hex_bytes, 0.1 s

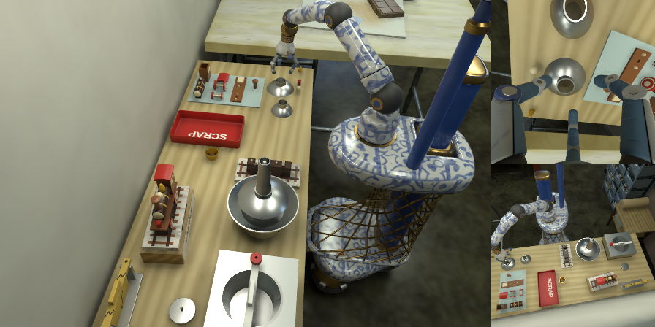R 164 1065 1572, -11 99 -2, -92 -9 38, 74, tips 0 -45 146, 39 22 146, -39 23 146. Base. Camera 1212, 0 74 67, 100 1 0

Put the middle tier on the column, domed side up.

78384389C8527BF8587AA800800800800800800800800800800800800
